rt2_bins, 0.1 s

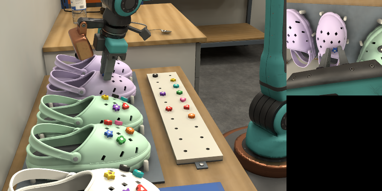R 571 353 95, 28 -12 -95, -54 80 -26, 23. Camera 264 1239 446, 20 -89 -41, -98 -21 -3

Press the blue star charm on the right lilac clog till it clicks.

0 127 128 131 128 128 128 206
